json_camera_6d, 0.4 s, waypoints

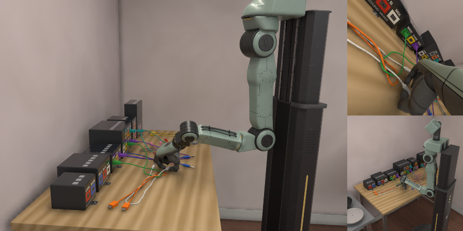R -25 250 1363, 13 85 51, -86 -16 48, 9, tips 22 36 128, 24 77 130, 8 52 89, -13 49 80. Base. Camera 525, 1 -98 -20
{"arm": {"position": [-0.025, 0.250, 1.363], "rotation": [-0.494, 0.497, -0.714, -0.860, -0.161, 0.483], "gripper": 0.009, "thumb": [0.022, 0.036, 0.128], "index": [0.024, 0.077, 0.130], "middle": [0.008, 0.052, 0.089], "ring": [-0.013, 0.049, 0.080]}, "base": [0.000, 0.000, 0.000]}

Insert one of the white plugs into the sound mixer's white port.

{"arm": {"position": [-0.025, 0.253, 1.364], "rotation": [-0.494, 0.495, -0.715, -0.861, -0.163, 0.483], "gripper": 0.006, "thumb": [0.023, 0.039, 0.129], "index": [0.024, 0.073, 0.131], "middle": [0.008, 0.052, 0.090], "ring": [-0.013, 0.049, 0.080]}, "base": [0.000, 0.000, 0.000]}
